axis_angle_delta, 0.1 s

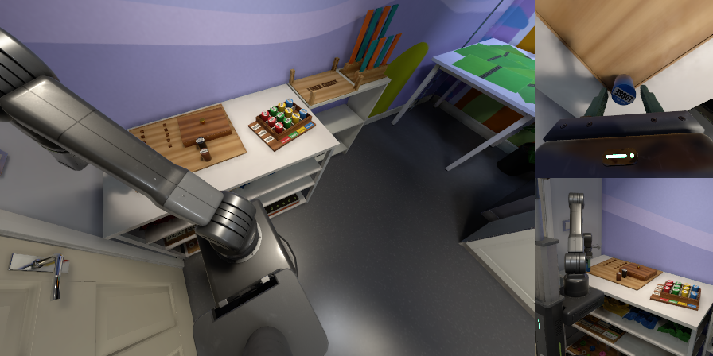R 489 297 62, 0 -1 -100, -55 -84 0, 58. Base. Camera -108 -28 720, 46 -23 -86, -44 -90 0

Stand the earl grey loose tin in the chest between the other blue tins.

position: 0.1 0.0 -0.1; gripper: 1.8
